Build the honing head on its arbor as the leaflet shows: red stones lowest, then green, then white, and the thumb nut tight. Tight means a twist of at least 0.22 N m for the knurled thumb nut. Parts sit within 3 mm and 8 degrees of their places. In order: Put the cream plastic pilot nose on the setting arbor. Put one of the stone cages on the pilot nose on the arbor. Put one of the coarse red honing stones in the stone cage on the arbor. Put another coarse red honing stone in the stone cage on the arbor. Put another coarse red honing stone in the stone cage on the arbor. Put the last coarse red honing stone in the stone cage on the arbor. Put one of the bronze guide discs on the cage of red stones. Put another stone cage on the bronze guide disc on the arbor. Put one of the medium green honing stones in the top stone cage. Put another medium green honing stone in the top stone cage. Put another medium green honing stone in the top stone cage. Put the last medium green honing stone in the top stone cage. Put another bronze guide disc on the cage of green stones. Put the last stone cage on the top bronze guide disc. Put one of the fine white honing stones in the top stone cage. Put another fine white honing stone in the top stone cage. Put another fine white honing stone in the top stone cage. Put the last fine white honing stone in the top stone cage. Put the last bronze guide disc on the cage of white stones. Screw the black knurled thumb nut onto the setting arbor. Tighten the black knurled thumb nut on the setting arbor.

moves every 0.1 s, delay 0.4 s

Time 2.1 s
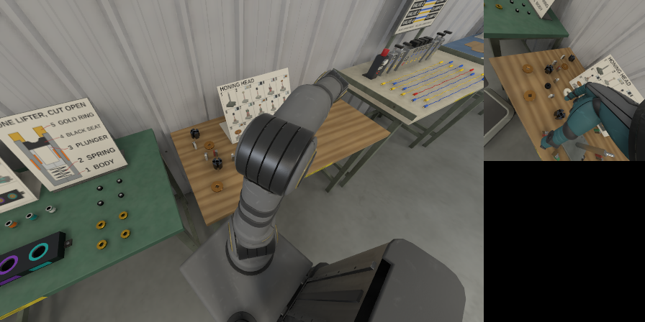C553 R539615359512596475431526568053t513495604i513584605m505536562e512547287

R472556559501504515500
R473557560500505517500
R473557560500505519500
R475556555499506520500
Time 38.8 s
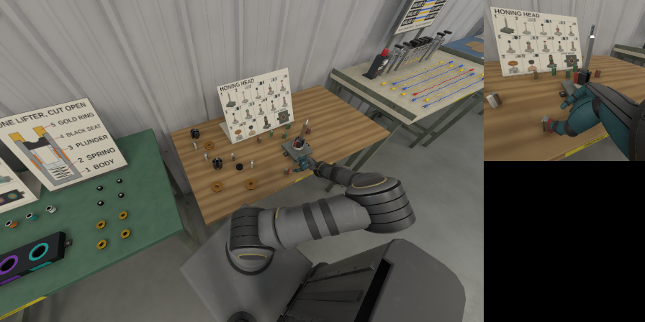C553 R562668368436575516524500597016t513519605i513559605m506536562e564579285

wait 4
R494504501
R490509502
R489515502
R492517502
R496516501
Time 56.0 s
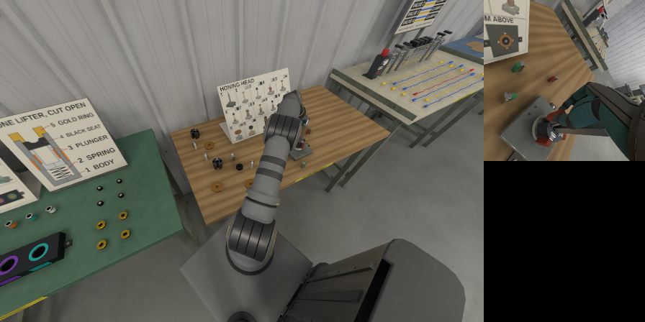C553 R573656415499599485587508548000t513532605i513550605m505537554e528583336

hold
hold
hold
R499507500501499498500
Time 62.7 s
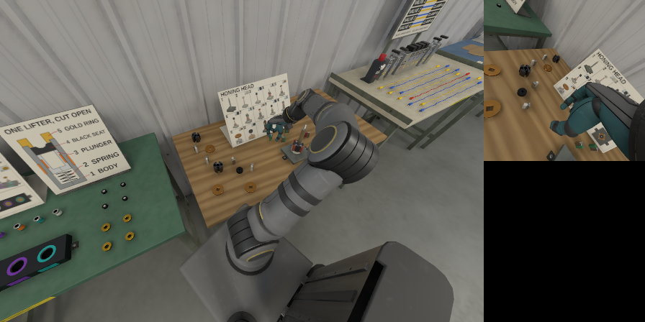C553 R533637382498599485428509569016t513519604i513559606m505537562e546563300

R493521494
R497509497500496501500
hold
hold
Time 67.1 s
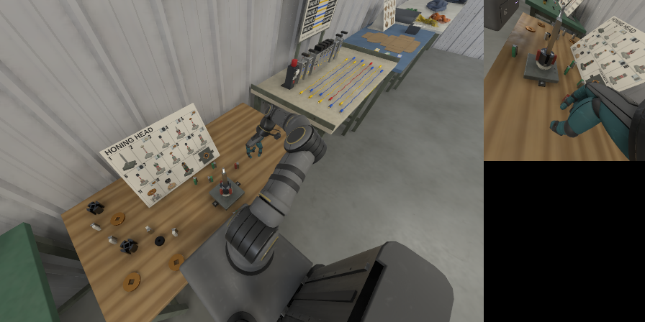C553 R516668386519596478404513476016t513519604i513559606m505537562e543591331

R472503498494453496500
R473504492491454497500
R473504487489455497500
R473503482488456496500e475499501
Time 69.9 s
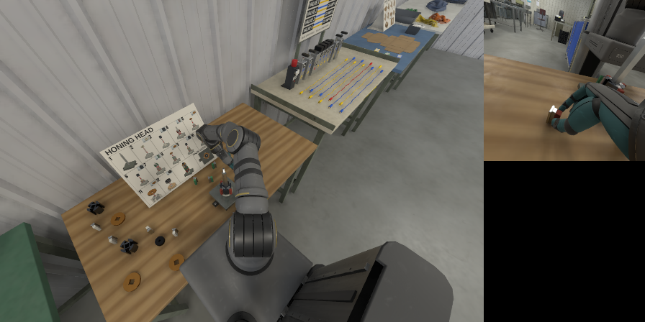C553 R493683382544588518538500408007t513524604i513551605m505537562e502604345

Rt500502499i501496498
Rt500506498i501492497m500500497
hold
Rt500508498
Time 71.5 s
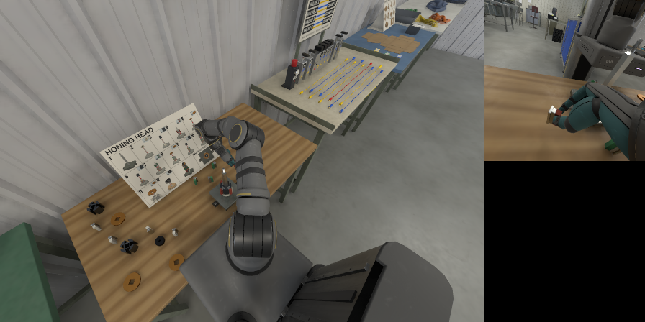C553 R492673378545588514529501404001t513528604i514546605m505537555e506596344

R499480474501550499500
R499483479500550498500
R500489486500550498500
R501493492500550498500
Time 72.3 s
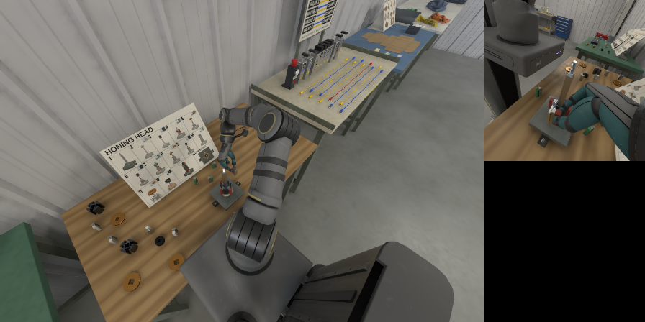C553 R491658358538587469428507431002t513528604i514546605m505538553e526580334

R503498498499549498500
R503498498499549498500
R502499497499547498500
R502502496498543498500
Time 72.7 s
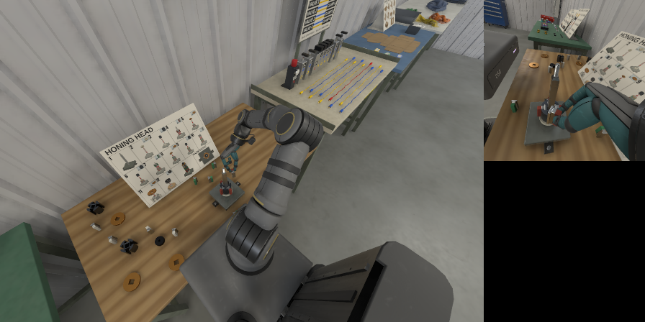C553 R491657357516587452402509484002t513528604i514546605m505538553e535573326

R499507494498534499500
R497511494499523499500
R495513494499513500500
R495511495
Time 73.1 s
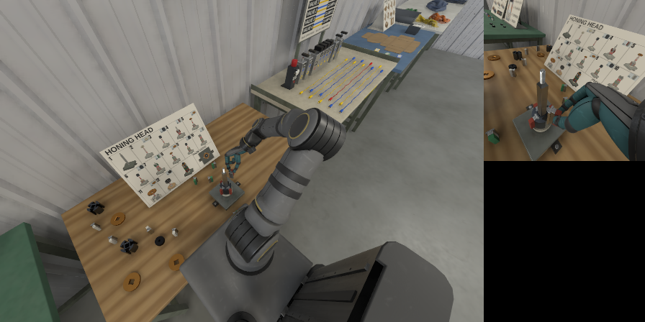C553 R491656356489586450409512541002t513528604i514546605m505538553e538564313

R496507497500501500500
R498503499
hold
hold
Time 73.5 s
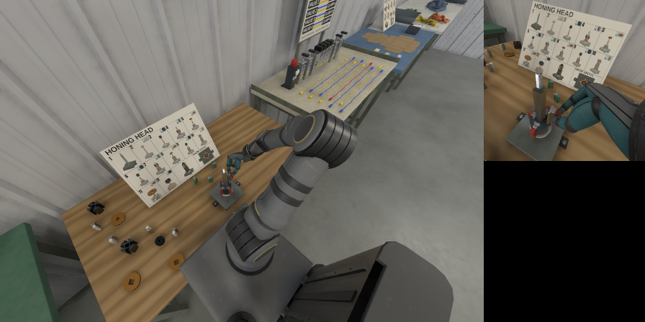C553 R490659354474585455428514568002t513528604i514546605m505538553e538561307

hold
hold
hold
hold
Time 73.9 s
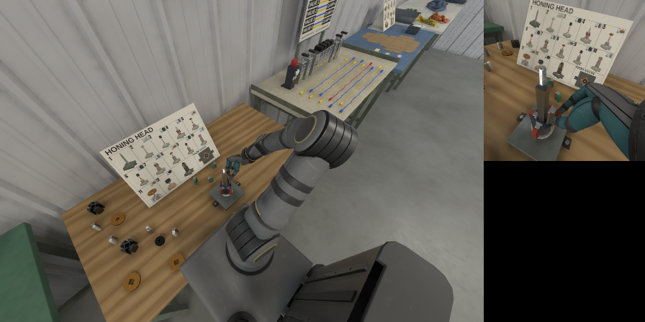C553 R489661353474585455429514569002t513528604i514546605m505538553e539561308

hold
R499502501497501499500
R498505502495502499500
R498506502495502499500
R498505502
R497502501t502507498
R497501502501500500500
R498501501503500502500
R501502499505500505500
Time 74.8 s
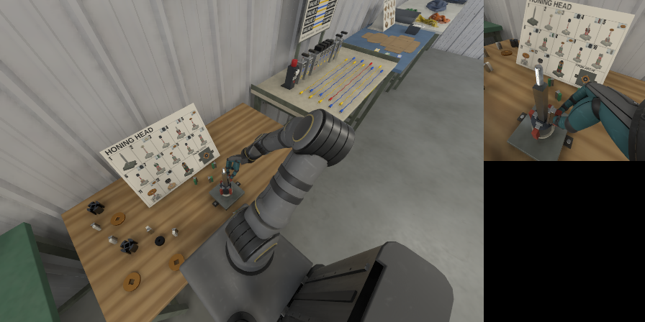C553 R489662353473584452430517569002t513528604i514546605m505538553e539562310

R503502497507500507500
R504503495507500508500
R503502497506500506500
hold
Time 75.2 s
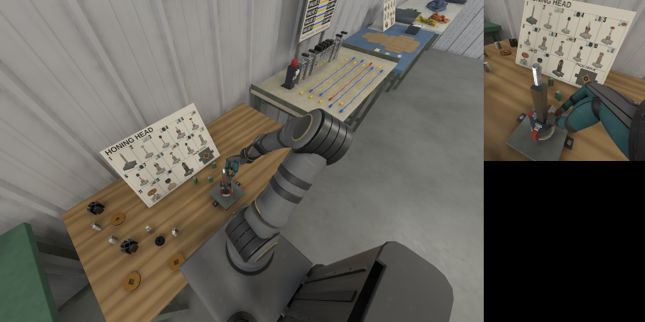C553 R488663354473584452430517569002t514528604i514546605m505538553e539563311

hold
hold
R500506500500500499500
R500512500500500498500
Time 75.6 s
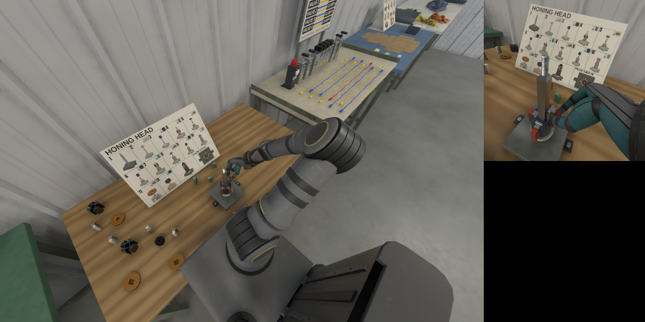C553 R489664353466585459429506570002t514528604i514546605m505538553e546566308

R500518500501499497500
R499520500502499497500
R499517500
R499512500501500498500
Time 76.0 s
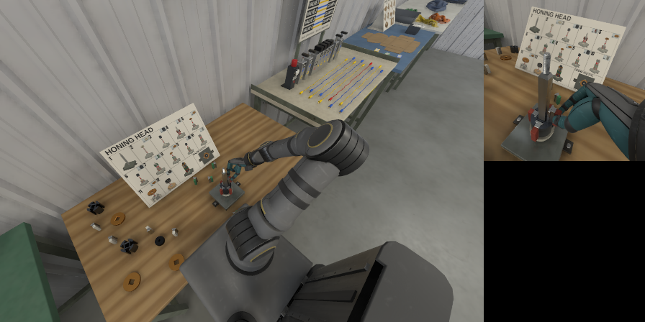C553 R489665353465585460429504570002t514528604i514546605m505538553e547567307

R500506501
hold
hold
hold
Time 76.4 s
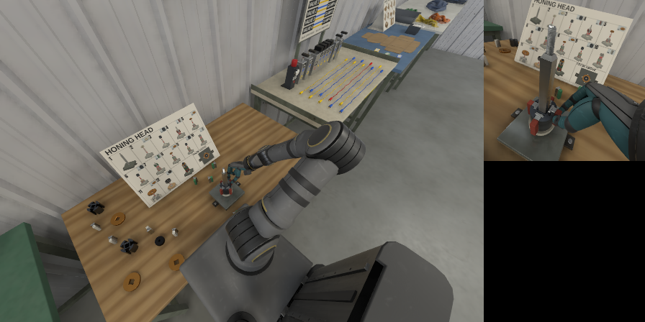C553 R489671352468586461429505570002t514528604i514546605m505538553e548570311

R499501500t500503499i500497499
Rt499500500i500499500
Rt500499500i500501500
Rt500499500i500502500
Rt501498500i500503500
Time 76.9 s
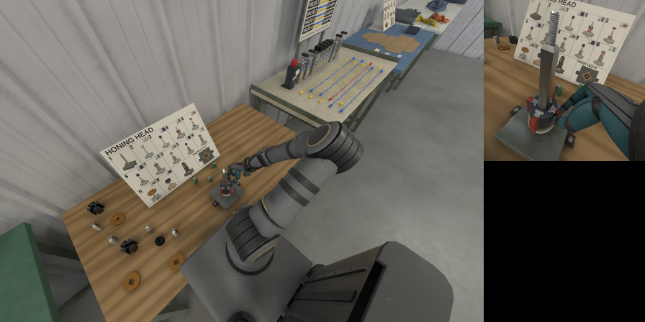C553 R489673353469587461429506570002t514528604i514546605m505538553e548571312

R500498501t500497500i499503500
R501494502t500491500i499511500m500499503
R502488505t499487500i499515500m500500504
R500479510501496500500t499483500i500519500m500499506
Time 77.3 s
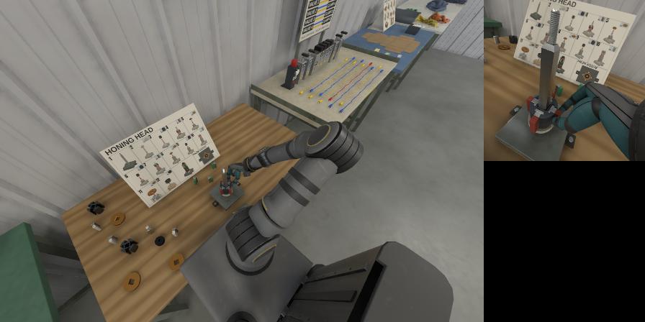C553 R489673353469587461429506570004t513526604i514548605m505538553e548571312

R493470516502491499500t499481500i500519500m500501504
R476463520504481498500t500483500i500517500m500499504
R457461521505472497500t500490500m500499503
R441465515507466497500m500499503
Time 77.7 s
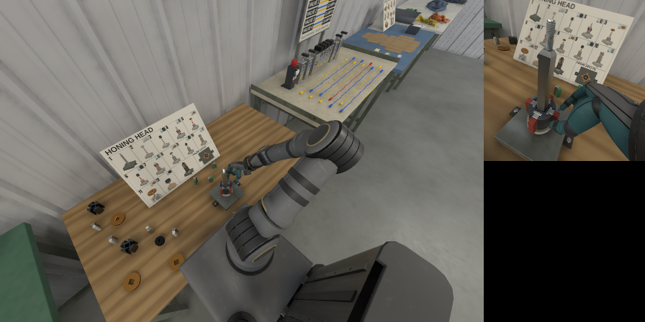C553 R490671353469587461429506570019t513517604i513560605m505538556e548570311

R433471505507465497500
R432480487507468498500
R433488470506472499500
R434494457506476500500
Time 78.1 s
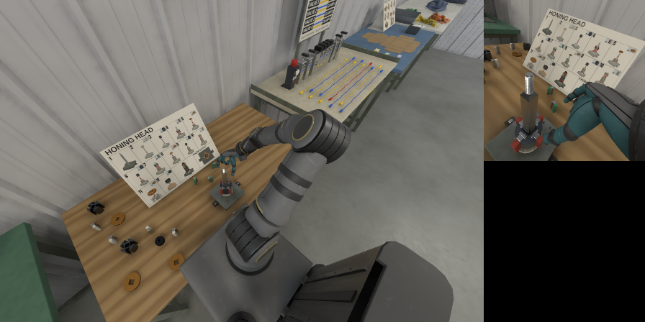C553 R481658360481590460414505551046t513499605i512579606m505537561e540565313

R435498450505478501500
R435499447505479501500
R436500446505479502500
R438499445505479502500
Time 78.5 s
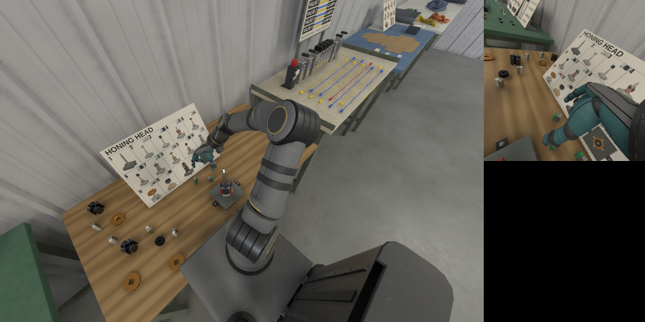C553 R459652355499593463401505516047t513498605i512579606m505537562e527564320

R441499443505479502500
R445499439505479502500
R449499435504479502500
R451499433504479503500
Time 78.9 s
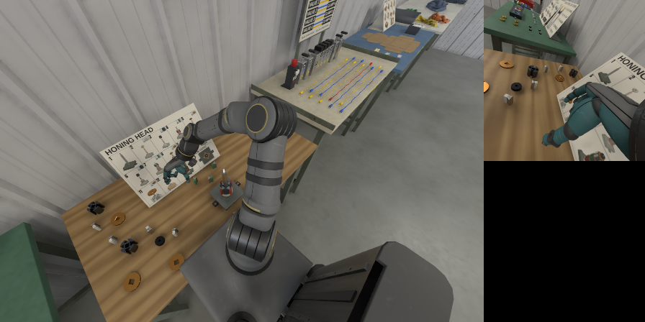C553 R436652337506595470401503490047t513498605i512579606m505537562e516563323

R453499433504479503500
R454500432504479504500
R457502432504479504500
R466509433504476505500
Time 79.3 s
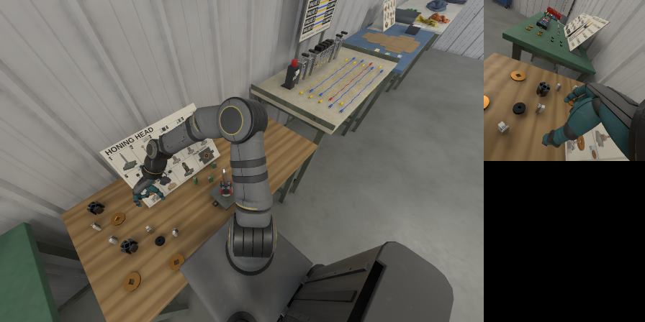C553 R417651316512597478406503465047t513498605i512579606m505537562e502564325

R479518435504473505500
R497530437504469506500
R512540440504467507500
R519545447503469507500
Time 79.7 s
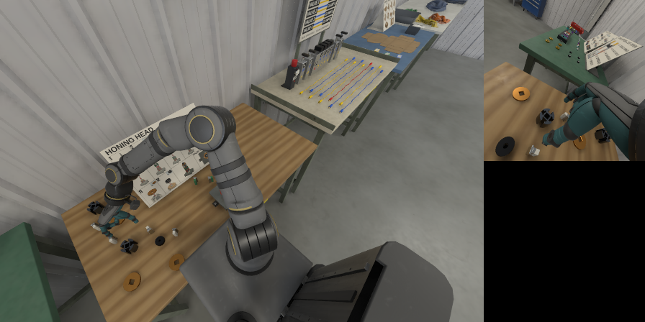C553 R402652292513598486418502442047t513498605i512579606m505537562e485567322

R519545457502474507500
R514537471501482505500
R508527484501490503500
R504514494500496501500
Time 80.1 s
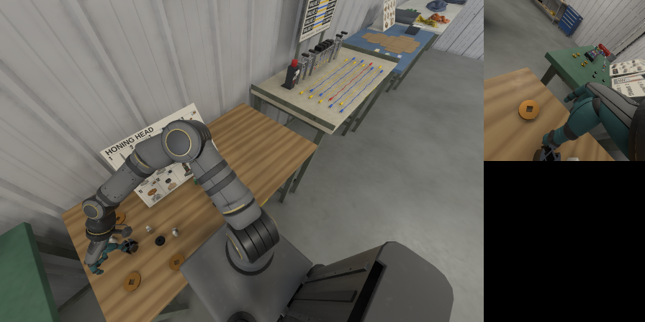C553 R400663271510599495445501417047t513498605i512579606m505537562e472574320

hold
hold
hold
hold
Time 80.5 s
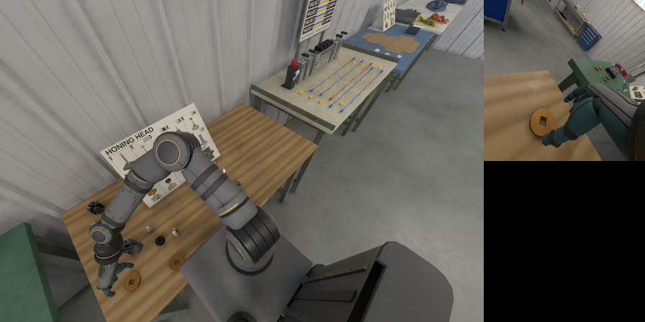C553 R405675261505600498464500407047t513498605i512579606m505537562e464582319

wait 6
R501500501
hold
hold
R501508501
R501518501
R501528501
R501532501
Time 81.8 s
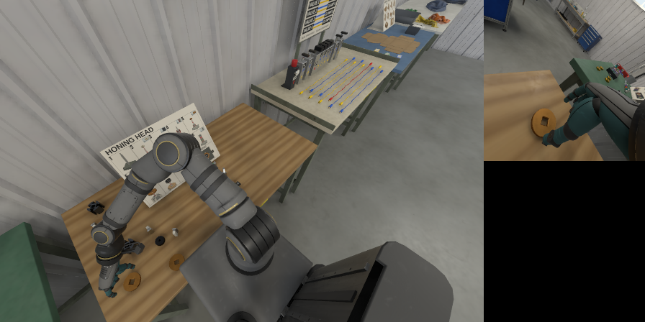C553 R405676261505600498464500407047t513498605i512579606m505537562e463583319

R501527500
R501519501
R500509501
hold
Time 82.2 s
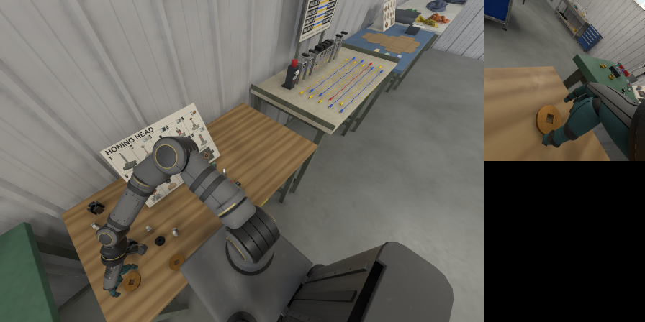C553 R405683261505600498464500407047t513498605i512579606m505537562e462586320

hold
hold
Rt500504500i500496500
hold
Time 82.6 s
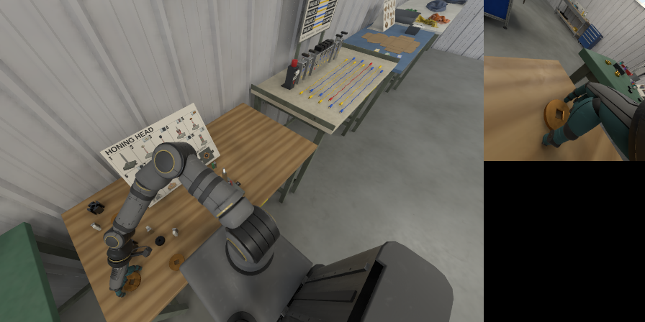C553 R405689261505600498464500407047t513498605i513579606m505537562e459592320

Rt500505500
Rt500505500i500496500
Ri500496500
R501501500t500504500i500496500
Rt500504500i500496500
Rt500505500i500495500
hold
Ri500495500
Rt500505500i501500500
hold
Rt501500500i500499500
Rt500504500i500493500m500500499
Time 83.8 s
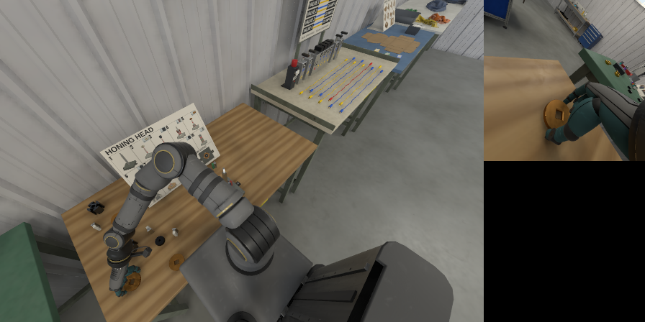C553 R405689261505600498464500407036t513506604i513573605m505537562e459592320

Rt501510500i501487500m500500497
Rt501514499i501484499
Rm500500497
Rt501515499i501485499m500500497
hold
Rm500500497
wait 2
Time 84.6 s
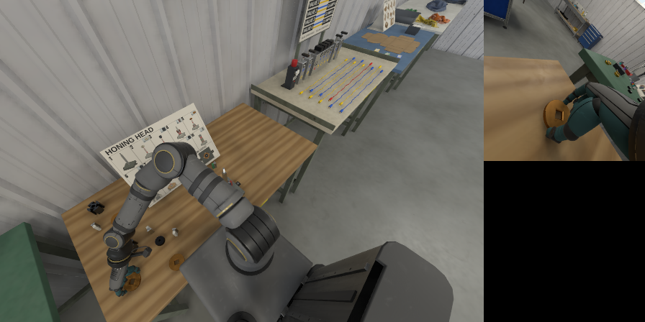C553 R405689261505600498464500407034t513508604i513571605m505537559e459592320

R499501502497500491500m500500498
R498501502494500482500
R496502502491500475500
R496502502490500474500m500501498
R497503502489500473500
R498504502489500473500
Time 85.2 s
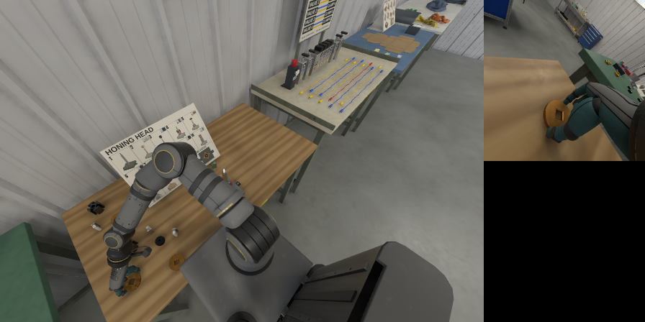C553 R405689261507600497464500407033t512508604i512571605m505537555e459592320

R498504502489500473500
R498504502490500475500
R499504501493500482500
R501502500
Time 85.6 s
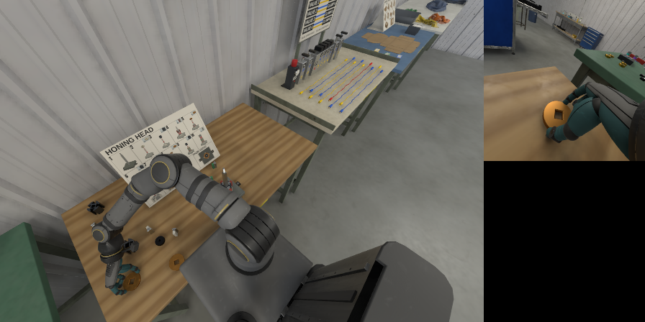C553 R404689261535593486464500407034t513508605i513570606m505538553e454602317

R502495500
R503486501
R505468505501499499500
R509452510502499499500
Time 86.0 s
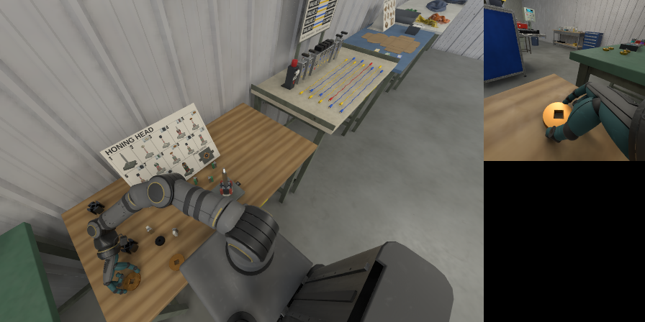C553 R404689261560576477464500407034t514507605i513570606m505538553e449615310

R516437517503499499500
R521429523504498498500
R526424528505498497500e530443520
R527423529506497497500
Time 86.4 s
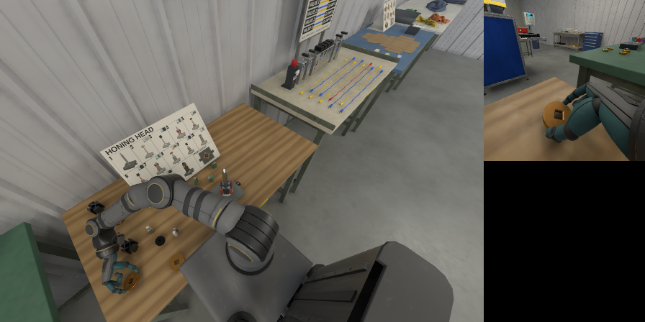C553 R405685261562574476464500407034t513508605i512570606m505538553e450613310

R528423530506497497500
R529424531506497497500
R532432534506499497500
R536442539507501497500
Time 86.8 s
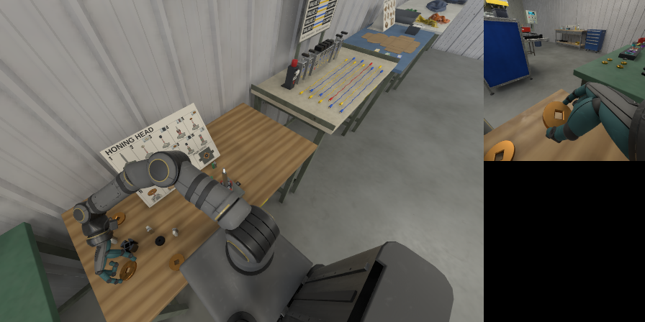C553 R411663268564575481466505406034t513508605i512570606m505538553e457594317

R544461547508505498500
R550476555509508499500
R556489560508511501500
R558495564506513502500
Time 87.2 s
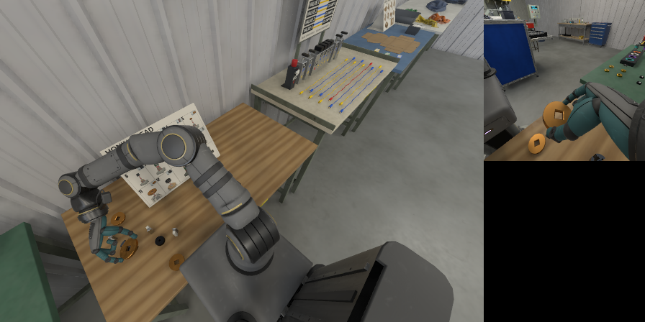C553 R421637279566574488468514406034t513508605i512570606m505538553e470575319

R559498565502516505500
R560499566500518507500
R560500566498521511500
R561502566498523513500
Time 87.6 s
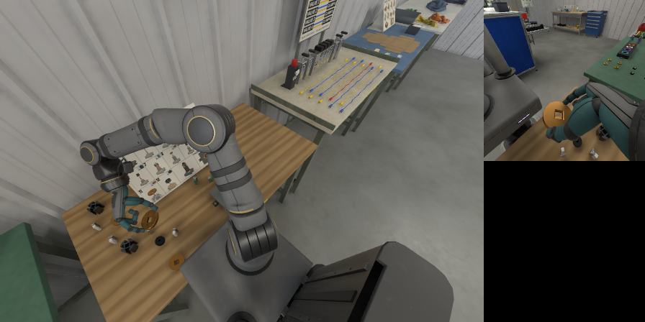C553 R437627296565575490461523411034t513508605i512570606m505538553e488562318

R561505566499527515500e539499496
R561508564501530516500e539504500
R554512556502529515500
R544515545502525513500
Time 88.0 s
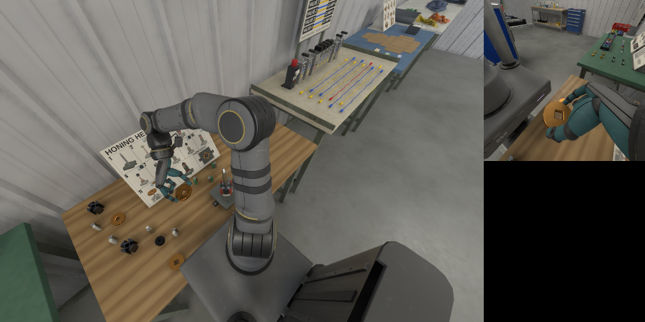C553 R457627318556580478441520422034t513508605i512570606m505538553e505555312

R528516529502516508500
R515514516501509504500
R505509507
hold
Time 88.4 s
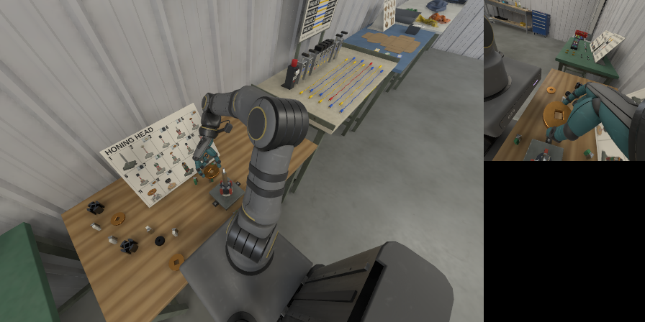C553 R477629339530588463416506447034t513508605i512570606m505538553e518555311

hold
hold
hold
hold
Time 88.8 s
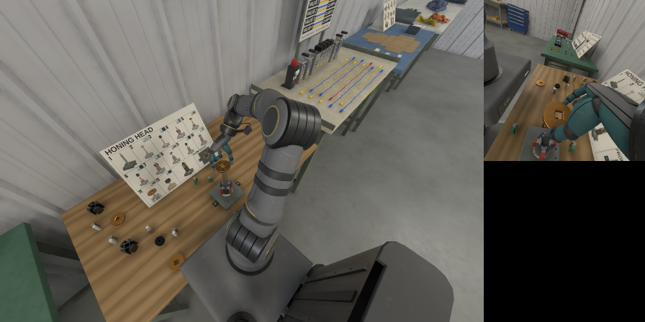C553 R484635347517590461408500460034t513508605i512570606m505538553e524558314

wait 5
R499500500
hold
hold
hold
R500503499503501501500
R501508499505501502500
R501515498505501502500
R500521499503500502500
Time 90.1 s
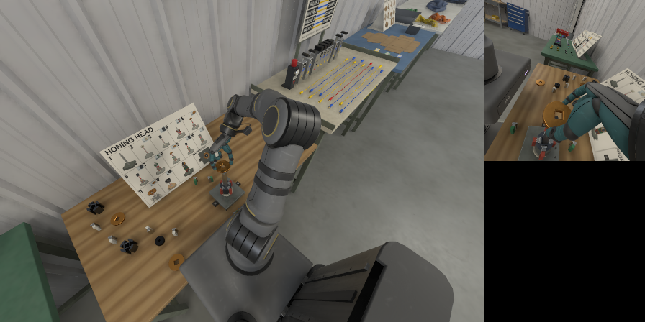C553 R484635347517590461408500460034t513508605i512570606m505538553e524558314

R499522500
R499520501501500500500
R500521500
R500525500
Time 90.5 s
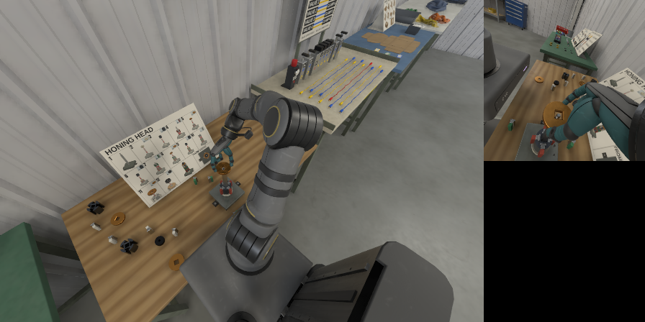C553 R484639347515592465408500461034t513508605i512570606m505538553e524557313

R500535500
R500542501
R500546500
R499543500
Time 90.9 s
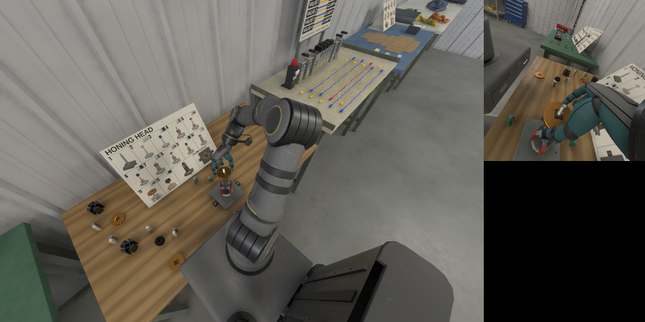C553 R484646347515593466408500461034t513508605i512570606m505538553e526560316

R499533500
R499520500
R500509500
hold
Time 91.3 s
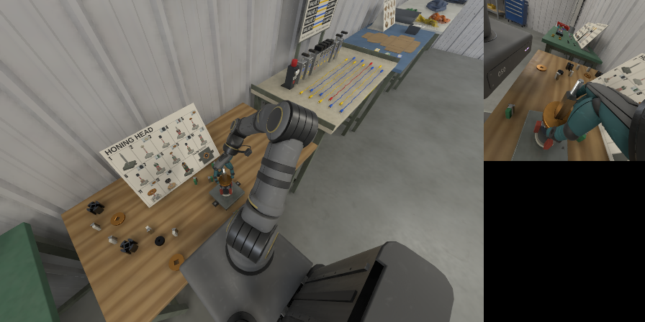C553 R484661347515593466408500461034t513508605i512570606m505538553e528566323

hold
hold
R500500500t501507500i501493500
R500501500t499500500i500499500
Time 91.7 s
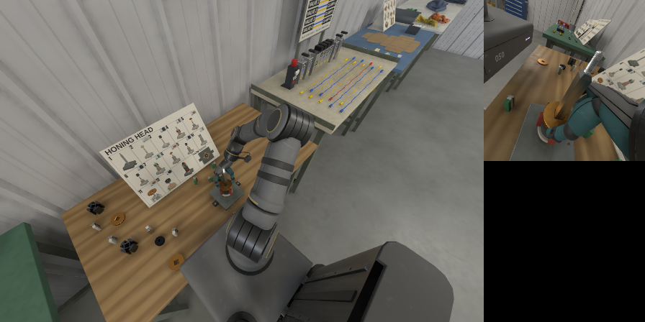C553 R484668347515593466408500461034t513508605i512570606m505538553e528571327

Rt500499500i500501500
R500500501t500498500i500502500
Rt500498500i500502500
R499498501t500497500i500502500
R498495502t500494500i500506500m500499504
R497489505m500500505
R493478512m500500505
R488467518499502501500m500500505
R479454518498505502500m500500504
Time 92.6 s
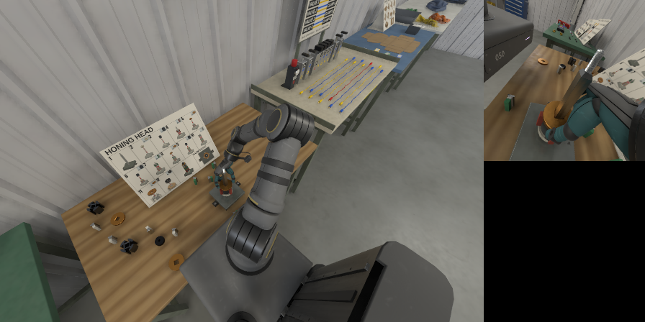C553 R484668347515593466408500461039t512505605i512574606m505538553e528571327

R471446512497509504500m500499504
R463438503497513505500
R458435495496517507500
R456433491496519508500
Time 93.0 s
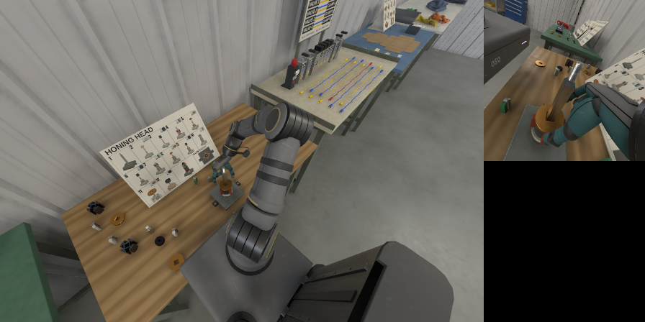C553 R482662350514593466408500461046t512499605i512579606m505537558e527569326

R454434488495519508500e489474464
R451441485496519509500e487476464
R447452480496519509500e483478463
R441468473497519510500
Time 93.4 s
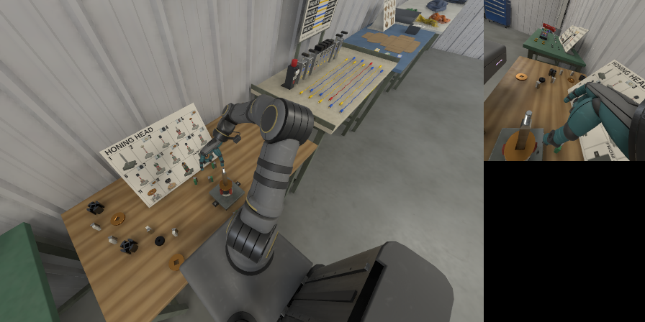C553 R470642352505592462404494474046t512499605i512579606m505536562e524562320

R436482467497518510500
R433493460497518508500
R434499455497517504500
R436503450497516499500
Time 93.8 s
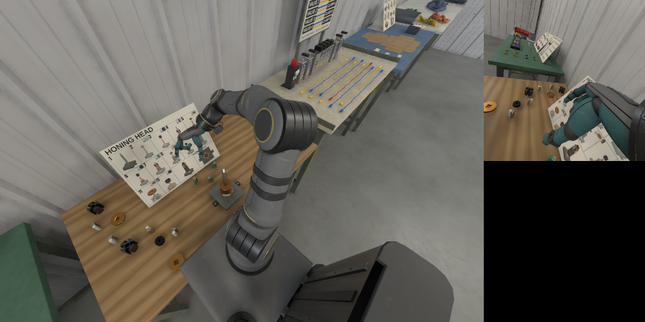C553 R453621347487590459401484497046t512499605i512579606m505536562e519553307

R440507447497514495500
R447518448497512493500e464505453
R456530452497508493500e475506473
R466547459497505494500e464511478
